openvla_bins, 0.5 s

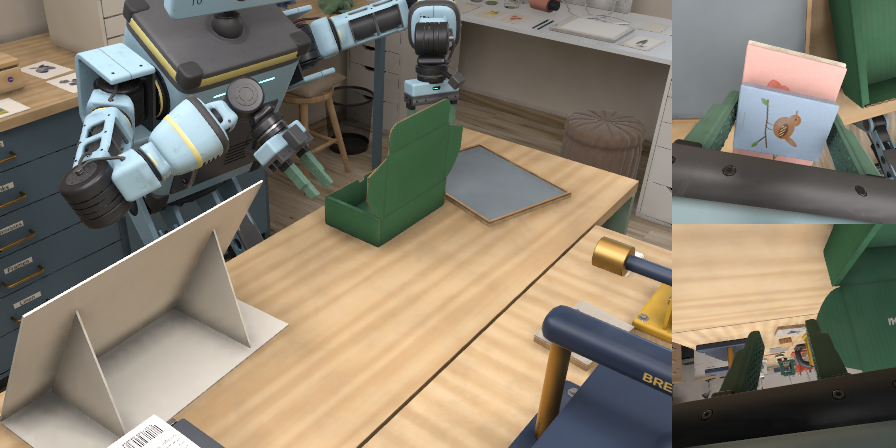R -32 -69 1386, 65 75 7, 45 -46 76, 42. L 214 -205 1692, 5 91 41, -94 17 -28, 80. Base. Camera 808, 0 -86 -52

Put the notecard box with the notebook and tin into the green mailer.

128 128 128 128 128 128 97 64 149 88 127 70 91 175 128 128 128
